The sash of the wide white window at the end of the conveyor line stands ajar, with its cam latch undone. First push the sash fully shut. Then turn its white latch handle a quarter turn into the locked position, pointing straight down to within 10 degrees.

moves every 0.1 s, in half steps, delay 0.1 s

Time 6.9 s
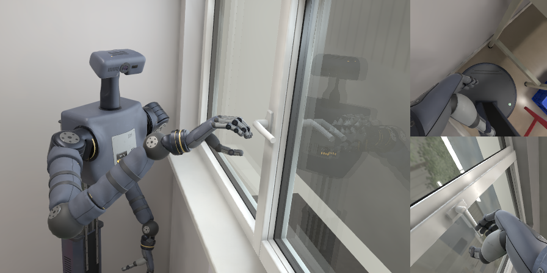C521 R531603514591531473534406508036t515521624i521572625m504572625r488573622l472575609e419663510 L444821655431566469428432514096t515512623i521394624m504394625r487393622l472395602e422716715

R544474476503494500500t500502500i500498500m500498500r500498500l500498500
R547488490t500504500i500499500m500499500
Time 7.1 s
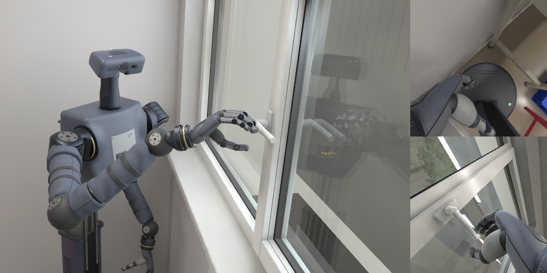C521 R534598509592531477534406508036t515521624i521572625m504572625r488573622l472575609e421657509 L444821655431566470428432514096t515512623i521394624m504394625r487393622l472395602e422716715

R540498497t500503500i500498500m500497500r500497500l500497500
R525502500t500504500i500496500m500495500r500495500l500495500
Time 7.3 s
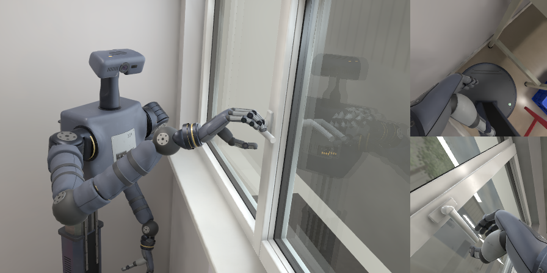C521 R539596508593531478533406508033t515523624i521571625m504571625r488571622l472574609e424654510 L444821654431566470428432514096t515512623i521394624m504394625r487393622l472395602e422716715

R511500500t500504500r500495500l500495500
R503498500i500496500m500495500r500495500l500495500
